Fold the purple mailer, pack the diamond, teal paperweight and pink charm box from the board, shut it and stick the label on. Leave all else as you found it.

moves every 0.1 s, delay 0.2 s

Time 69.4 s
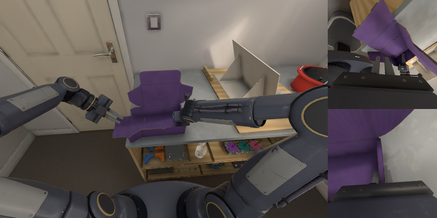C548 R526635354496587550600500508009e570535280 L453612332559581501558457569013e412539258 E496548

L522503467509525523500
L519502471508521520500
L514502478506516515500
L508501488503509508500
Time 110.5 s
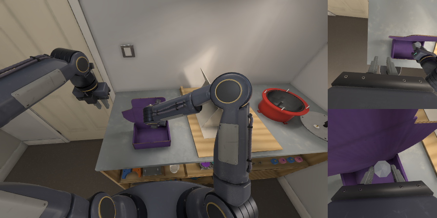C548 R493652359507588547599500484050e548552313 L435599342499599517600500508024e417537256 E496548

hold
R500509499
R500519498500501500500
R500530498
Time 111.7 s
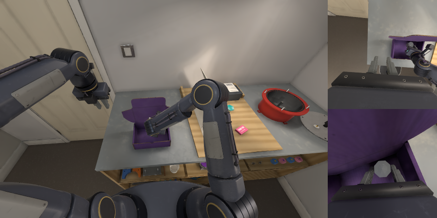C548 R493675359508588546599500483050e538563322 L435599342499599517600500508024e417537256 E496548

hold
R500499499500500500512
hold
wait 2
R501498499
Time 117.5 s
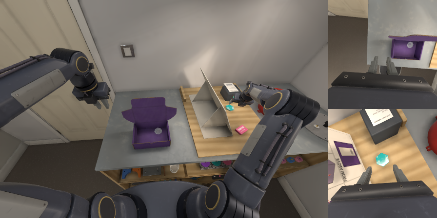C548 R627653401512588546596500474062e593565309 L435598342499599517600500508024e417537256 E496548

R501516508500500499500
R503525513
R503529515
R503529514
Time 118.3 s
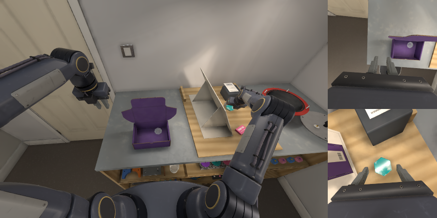C548 R629670409513588545596500474082e595578318 L435599342499599517600500508024e417537256 E496548

hold
R499498499
hold
hold
hold
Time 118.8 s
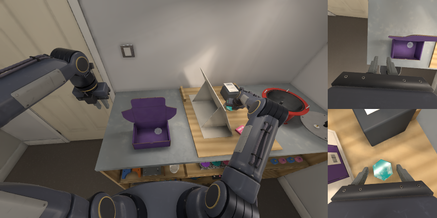C548 R630673411513588545596500474082e595584321 L435598342499599517600500508024e417537256 E496548

hold
R498498499
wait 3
R500499499500501500466
hold
R499499499500500500500
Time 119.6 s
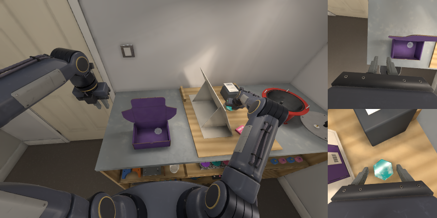C548 R629673411513588545596500474082e595583321 L435599342499599517600500508024e417537256 E496548

hold
hold
hold
R500497498
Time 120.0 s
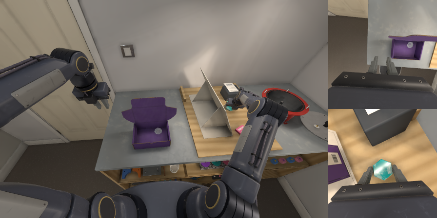C548 R629673411513588545596500473055e595583321 L435599342499599517600500508024e417537256 E496548

R499489497
R498479494
R496464489
R493454483e498465480
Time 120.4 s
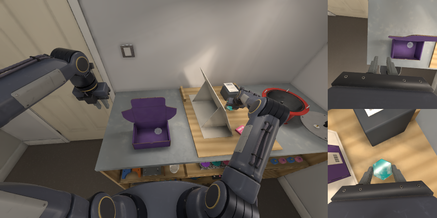C548 R629671410513588545596500473054e594582320 L435599342499599517600500508024e417537256 E496548

R488449478500499500500
R482449473500497500500
R478451470499496500500
R476454469499496500500
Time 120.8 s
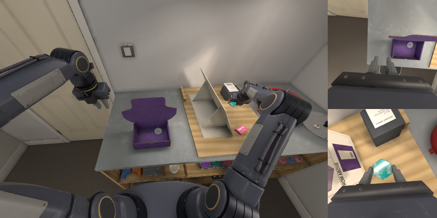C548 R626652403513588546597500474054e593568312 L435598342499599517600500508024e417537256 E496548

R476455468500496500500
R476454467500496500500
R476455467499496501500
R475455468499496501500
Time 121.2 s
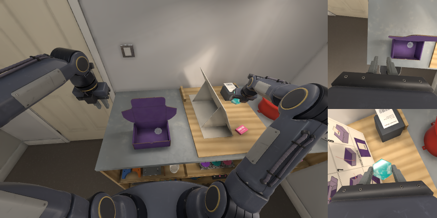C548 R617636392511588546598499479054e589551297 L435598342499599517600500508024e417537256 E496548

R476455469500496500500
R475454468500496500500
R474455467500495500500
R472456467499495500500
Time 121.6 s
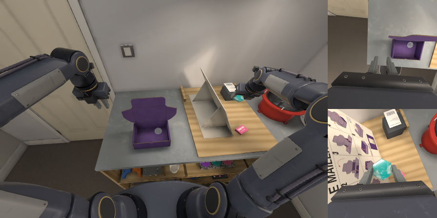C548 R607615378508588547599499485054e584540280 L435598342499599517600500508024e417537256 E496548

R468458468499495500500
R463462469500495501500
R458469470500495501500
R454473471500495500500
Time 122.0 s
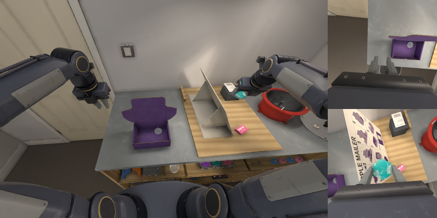C548 R595598365505588547600499491054e580535263 L435598342499599517600500508024e417537256 E496548

R449479473499495500500
R446484475500494500500
R446491478500494501500
R443496479500494501500
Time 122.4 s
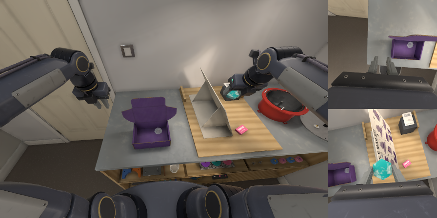C548 R576588354501588547600499498054e579535249 L435598342499599517600500508024e417537256 E496548

R442500482499495500500
R442503483499495500500
R441508486500494501500
R444513489500494501500
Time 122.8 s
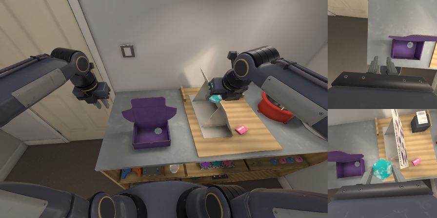C548 R552587346498588547600499506054e580535244 L435598342499599517600500508024e417537257 E496548

R444520492500494500500
R446525496500495500500
R448530500500495501500
R452533503500495501500
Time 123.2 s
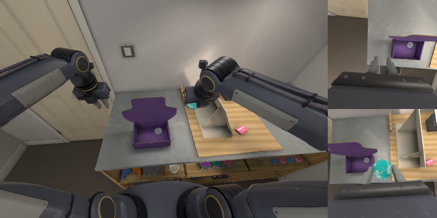C548 R529594342494589546599499514054e580535251 L435598342499599517600500508024e417537256 E496548

R456538506500495501500
R458541509500495501500
R461542511501496500500
R462543511501496500500
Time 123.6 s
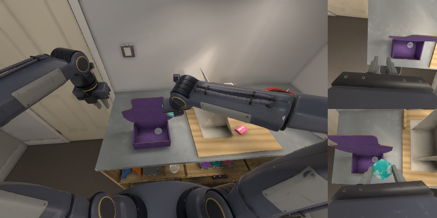C548 R510608344491589545598500520054e577535270 L435598342499599517600500508024e417537256 E496548

R461543511500496500500
R462542512500496501500
R462543512500495501500
R463542512501495500500e463520540
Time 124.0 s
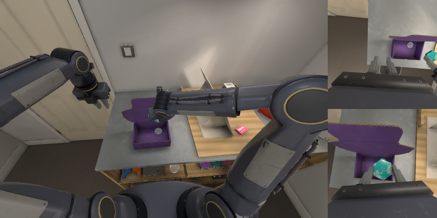C548 R496624348489589545597500525054e566538290 L435598342499599517600500508024e417537256 E496548

R464542511501496500500e462523537
R466539511501497500500
R473531509500497501500
R481521507
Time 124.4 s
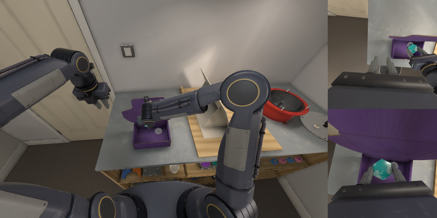C548 R478644353486589544595500532054e550546306 L435599342499599517600500508024e417537256 E496548

R492510504
R498503501
hold
hold
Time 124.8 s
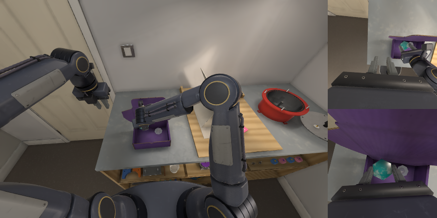C548 R471652355484589543594500534054e541553313 L435599342499599517600500508024e417537256 E496548

hold
hold
R503499499
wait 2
R501499500
hold
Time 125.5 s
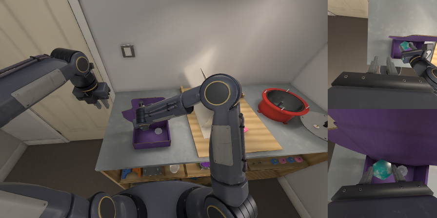C548 R472652356484589544594500534054e541552313 L435599342499599517600500508024e417537256 E496548

R501501499
R501509498501499500500
R501519497501498499500
R500528497
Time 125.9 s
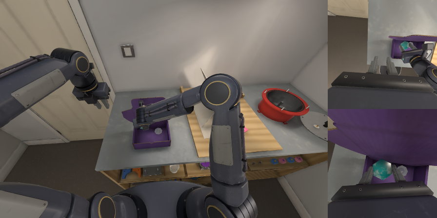C548 R472652356484589544594500534054e541552313 L435599342499599517600500508024e417537256 E496548

R500535498
R501536499
R501533499
R501525499e490514510
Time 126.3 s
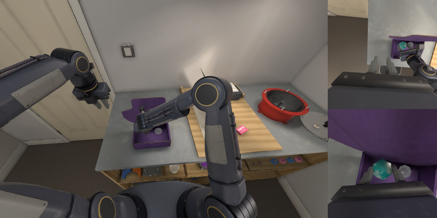C548 R471663355484588544594499535054e535556315 L435599342499599517600500508024e417537256 E496548

R501517499
R502508499
R501502499
hold
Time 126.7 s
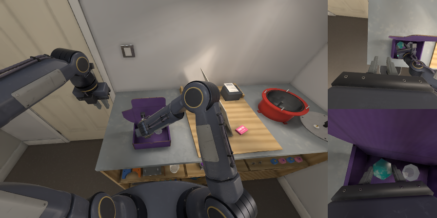C548 R472674355484588544594499535054e530562319 L435599342499599517600500508024e417537256 E496548

hold
R501499499500500501512
hold
hold
hold
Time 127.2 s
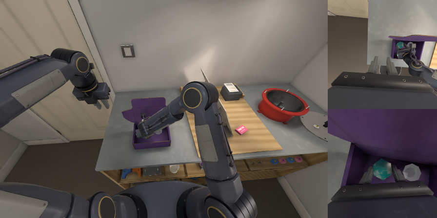C548 R472675355484588544594500535054e530563319 L435599342499599517600500508024e417537256 E496548

hold
hold
R501496499
R501491499
R500480499
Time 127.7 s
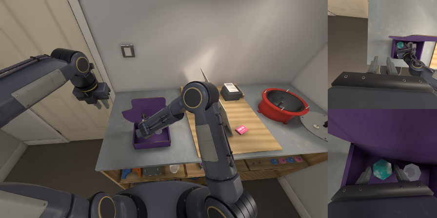C548 R472675355483588544594500535066e530563319 L435599342499599517600500508024e417537256 E496548

R500467499
R501456499
R501452499
R506456498
